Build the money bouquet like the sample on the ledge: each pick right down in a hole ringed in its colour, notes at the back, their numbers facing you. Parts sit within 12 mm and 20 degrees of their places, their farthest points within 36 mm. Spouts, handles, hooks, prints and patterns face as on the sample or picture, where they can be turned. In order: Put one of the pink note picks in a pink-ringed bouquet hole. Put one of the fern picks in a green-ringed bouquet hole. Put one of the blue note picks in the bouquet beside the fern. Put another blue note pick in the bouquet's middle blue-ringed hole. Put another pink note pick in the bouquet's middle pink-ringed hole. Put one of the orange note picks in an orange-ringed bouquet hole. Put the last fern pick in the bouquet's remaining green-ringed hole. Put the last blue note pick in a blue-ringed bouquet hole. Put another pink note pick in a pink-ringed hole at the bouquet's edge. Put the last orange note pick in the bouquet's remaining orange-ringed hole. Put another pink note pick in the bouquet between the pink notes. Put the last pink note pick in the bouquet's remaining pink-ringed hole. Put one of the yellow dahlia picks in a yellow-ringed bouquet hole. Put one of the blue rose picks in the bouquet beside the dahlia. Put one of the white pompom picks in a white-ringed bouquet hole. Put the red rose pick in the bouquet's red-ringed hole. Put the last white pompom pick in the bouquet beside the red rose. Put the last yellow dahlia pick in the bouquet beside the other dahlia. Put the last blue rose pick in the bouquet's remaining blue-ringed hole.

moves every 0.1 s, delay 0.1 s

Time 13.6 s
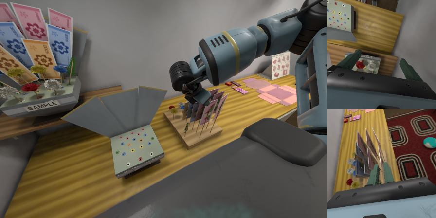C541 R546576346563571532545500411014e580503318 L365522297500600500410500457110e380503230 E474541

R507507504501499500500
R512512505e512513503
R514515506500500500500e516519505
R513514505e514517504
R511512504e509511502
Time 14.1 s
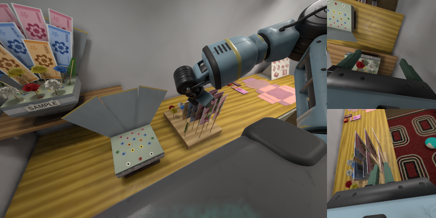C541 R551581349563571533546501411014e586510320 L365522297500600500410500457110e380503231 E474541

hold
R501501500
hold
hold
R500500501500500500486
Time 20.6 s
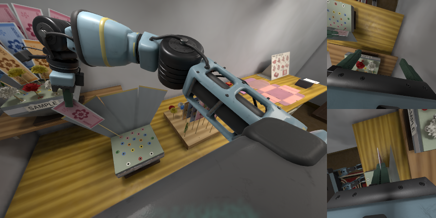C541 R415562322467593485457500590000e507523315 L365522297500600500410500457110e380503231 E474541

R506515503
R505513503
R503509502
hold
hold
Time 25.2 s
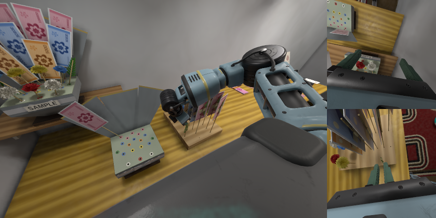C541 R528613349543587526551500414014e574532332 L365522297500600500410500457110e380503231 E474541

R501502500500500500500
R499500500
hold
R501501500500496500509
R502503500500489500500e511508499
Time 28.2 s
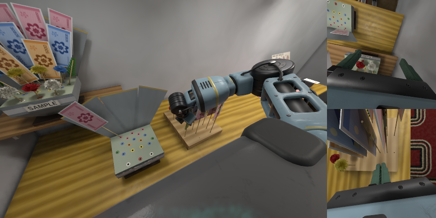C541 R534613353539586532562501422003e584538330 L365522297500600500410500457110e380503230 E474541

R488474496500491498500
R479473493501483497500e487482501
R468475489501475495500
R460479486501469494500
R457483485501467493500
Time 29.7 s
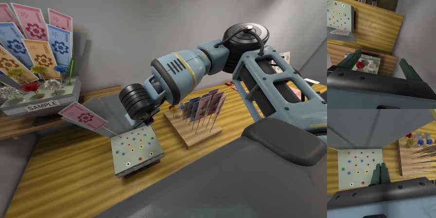C541 R474587329492586550573471562003e545518329 L365522297500600500410500457110e380503230 E474541

R456497479492468491500e472502495
R456498479491468490500
R456499479491468489500
R456499479491468490500
R455500478490469490500
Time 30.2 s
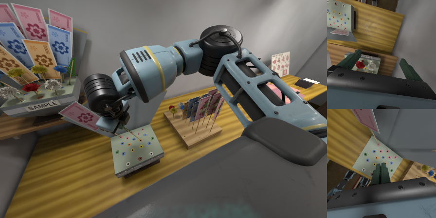C541 R452586319486594531524473593003e531520327 L365522297500600500410500457110e380503231 E474541

R455503477489470489500
R455505478490471488500
R459509481491476489500
R466512485493482492500
R476515490496489495500
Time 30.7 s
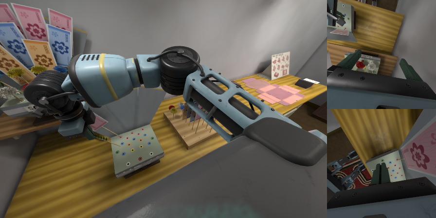C541 R428589307498600506468494595003e505530316 L365522297500600500410500457110e380503231 E474541

R486515495499495497500
R494509498500498499500
hold
R500500501
hold
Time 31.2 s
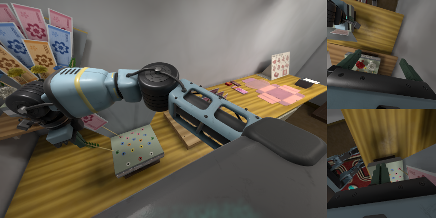C541 R421594304503600502457500591003e495536309 L365522297500600500410500457110e380503231 E474541

hold
R502504501
R505508501
R506509502
R505509502
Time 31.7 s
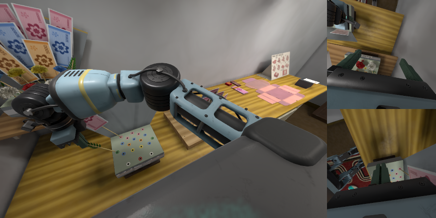C541 R422597304503600502458500591003e497537311 L365522297500600500410500457110e380503231 E474541

R504509502
R504508502
R503505502
hold
hold
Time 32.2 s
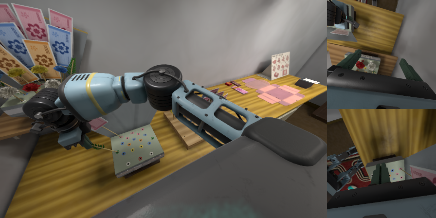C541 R424600305503600502458500591003e498538312 L365522297500600500410500457110e380503231 E474541

hold
R503505502
R505510503
R506513504
R507514504
R507514504500500499500
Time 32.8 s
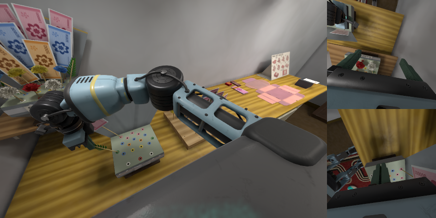C541 R425603306503600502458500591003e499540314 L365522297500600500410500457110e380503231 E474541

R506512503
R504508502
hold
R501502501
hold
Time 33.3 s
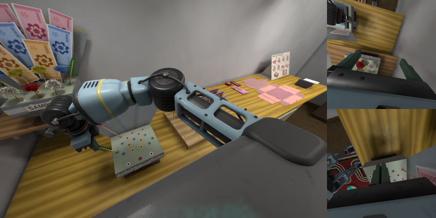C541 R427607307504600502458500591003e501542315 L365522297500600500410500457110e380503231 E474541

R501502501500500500511
hold
hold
hold
R500497500
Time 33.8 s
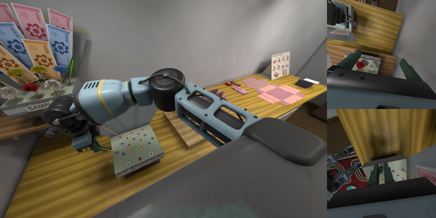C541 R428608307504600502458500591014e501542315 L365522297500600500410500457110e380503231 E474541

R499488500
R499479500
R500476500
R501477501501501500500
R503478503501503500500
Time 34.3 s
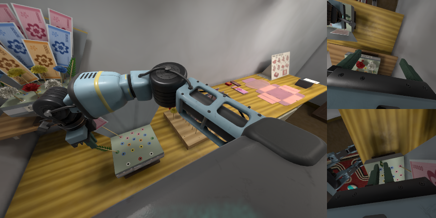C541 R428599307504600502458499591014e502538315 L365522297500600500410500457110e380503231 E474541

R507477505502504500500
R511478506503506500500
R516478506503510500500
R525481508504517499500e519479508
R533485510505524498500
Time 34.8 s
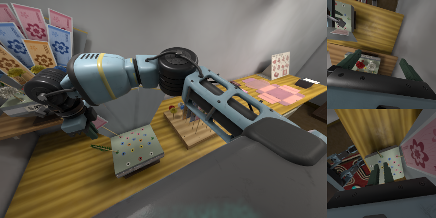C541 R434586310504600507471495595014e506530317 L365522297500600500410500457110e380503231 E474541

R536490513505528497500
R537495516505530496500
R537498518507531497500
R536499518508532497500
R536500517508532497500
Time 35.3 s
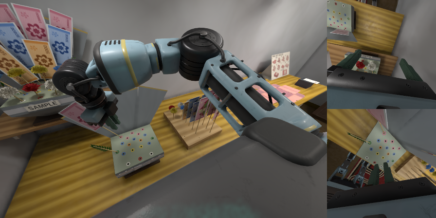C541 R454583318514598514525483595014e520521323 L365522297500600500410500457110e380503231 E474541

R535501517508531498500
R534502518509531498500
R534502519510531498500
R534502519511530498500
R534502518512530499500e518490501
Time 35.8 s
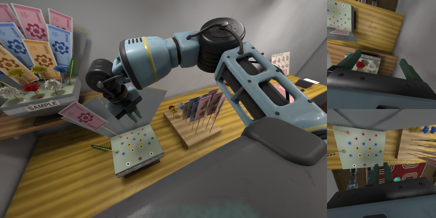C541 R473583328527595518573468561014e532516326 L365522297500600500410500457110e380503231 E474541

R534501518513530499500
R533501518513529499500
R533502518514529500500
R534502519515529500500
R533501519515528500500
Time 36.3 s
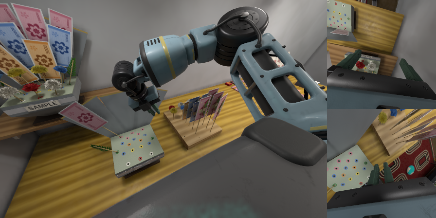C541 R494585340540589523591460497014e545512327 L365522297500600500410500457110e380503231 E474541

R533501518516528501500
R533500518517528501500
R534500518518527501500
R534501519519526500500
R535501520519526500500e514495498
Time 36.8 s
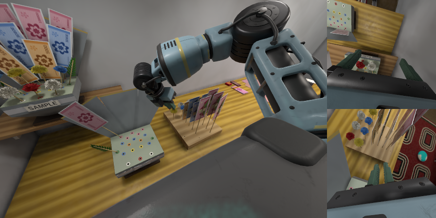C541 R510585349550583526578470445014e552510327 L365522297500600500410500457110e380503231 E474541

R537501520520525500500
R539501520520524500500
R537503519517519500500
R534505517513514499500e521512504
R527506513508509499500e520515505
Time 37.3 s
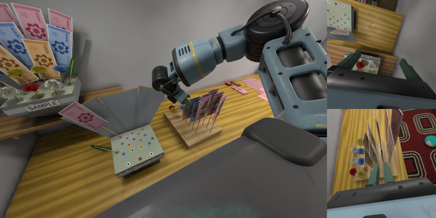C541 R531586359562573530547496412014e561509326 L365522297500600500410500457110e380503230 E474541

R519506509504504499500
R509503504502501499500
hold
hold
R500500500
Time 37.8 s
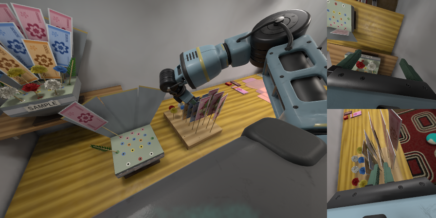C541 R538588363564571530541501409014e568514327 L365522297500600500410500457110e380503231 E474541

R501501501
R505504503500501500500
R509508504500502500500e508510503
R512513505e513517505
R514516506e513517504
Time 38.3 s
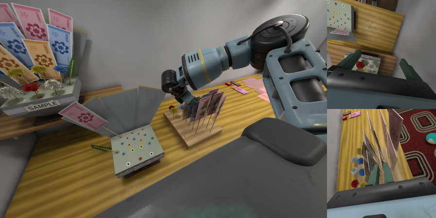C541 R541591364565571529539501408014e571518328 L365522297500600500410500457110e380503230 E474541

R513514505e513515502
R510510504e512514502
R505507502e508510502
hold
hold
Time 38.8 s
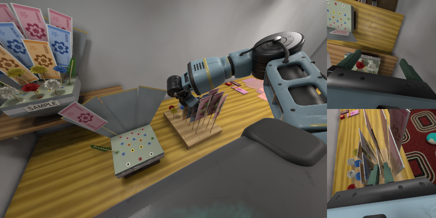C541 R546596366565571529540501408014e576523329 L365522297500600500410500457110e380503230 E474541

hold
R501501499500500500486
hold
hold
hold
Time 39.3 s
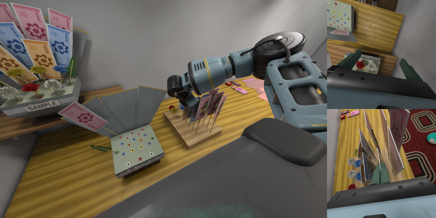C541 R546596366565571529540501408001e576523329 L365522297500600500410500457110e380503230 E474541

R500499500
R500497500
R500494500
R500490500
R500487500
R499483500
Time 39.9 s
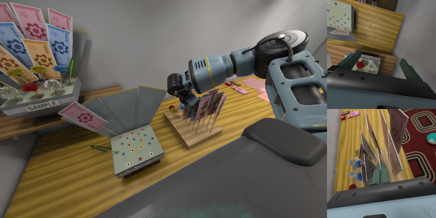C541 R546593366565571529539501408000e577522328 L365522297500600500410500457110e380503230 E474541

R499480500
R500478500
R499479500500499500500
R497481499499495501500
R494484497499491502500
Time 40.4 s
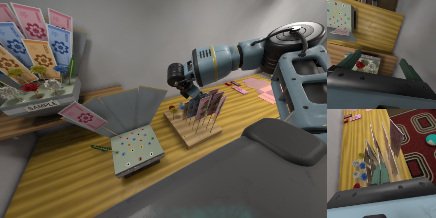C541 R545582366564571530541501409000e580517326 L365522297500600500410500457110e380503230 E474541

R489486494500486502500
R484486491500481502500e507489492
R477487487499477500500e504488493
R471488484500474499500e500490495
R467490483500472498500e495489496
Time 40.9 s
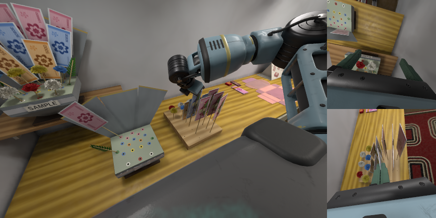C541 R538574362551572546566502425000e582513323 L365521297500600500410500457110e380503230 E474541

R463489485500471497500
R460490486500470495500
R458491486499469494500
R456491487498469494500e487489498
R455491487498469495500e487489497
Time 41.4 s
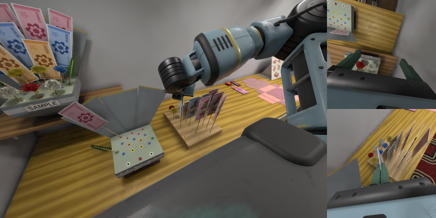C541 R517569353524570568596495472000e577507322 L365522297500600500410500457110e380503231 E474541

R455491487498469495500e489492498
R456493486498468495500e492495499
R455492486497468494500
R456492485497469494500
R456493483497469495500
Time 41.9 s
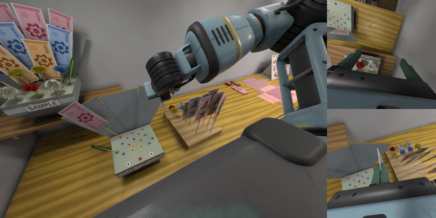C541 R492564345490572569594483531000e570503321 L365522297500600500410500457110e380503231 E474541

R457494482496469495500e489499501
R457494483495469494500e486499501
R456494482495469494500e483501503
R457495482495470494500
R458496481494471494500
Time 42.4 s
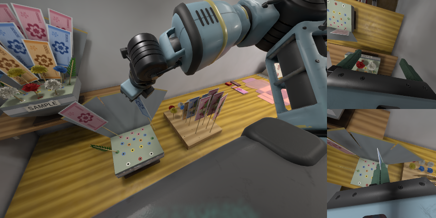C541 R466560334461580546553479582000e560503323 L365522297500600500410500457110e380503231 E474541

R458494481494472495500
R458496481494472494500
R459498481494472494500
R459498481494472494500e460514501
R459500481494473494500
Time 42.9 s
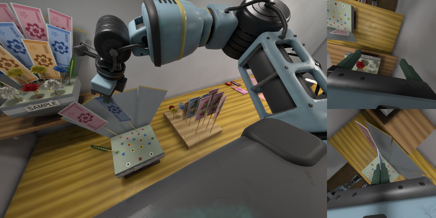C541 R445558325455588516506485599000e546509325 L365522297500600500410500457110e380503230 E474541

R460502481494474494500
R464508482494478495500
R468510485495482496500
R477513490497489498500
R486514494499495499500
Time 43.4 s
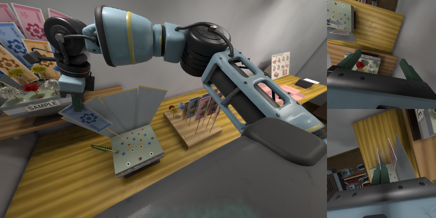C541 R425561315465593487462499592000e520519322 L365522297500600500410500457110e380503231 E474541

R494508497500498500500
hold
hold
hold
R502505502
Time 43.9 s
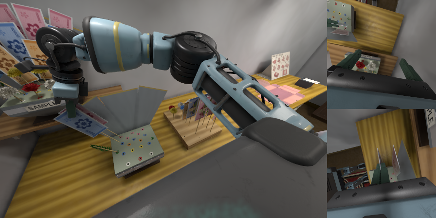C541 R421565313467593484457500590000e515522321 L365522297500600500410500457110e380503231 E474541

R504509502
R504510502
R504509502
R504509502
R504509502
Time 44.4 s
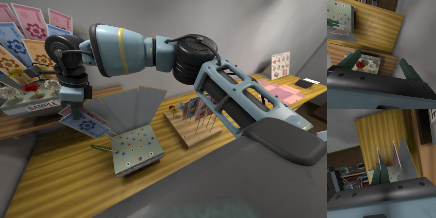C541 R423569314466593484457500590000e518524323 L365522297500600500410500457110e380503231 E474541

R504511502
R505513503
R505515503
R505516503
R505516503500500499500
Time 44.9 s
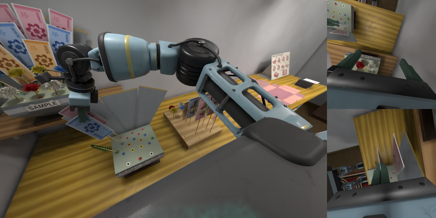C541 R424574315466593484457500590000e520526324 L365522297500600500410500457110e380503231 E474541

R504514502
R503510501
hold
hold
hold
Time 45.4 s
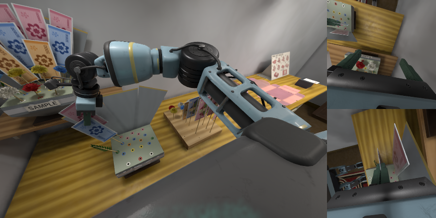C541 R426578316467593484457500590000e521528326 L365522297500600500410500457110e380503231 E474541

R501503501500500500514
hold
hold
hold
R502493501
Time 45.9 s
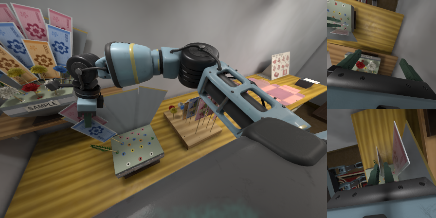C541 R426579316467593484457500590015e521528326 L365522297500600500410500457110e380503230 E474541

R505483503
R508477504
R510479505500501499500e508486499
R512481506499504498500
R515481508498507498500
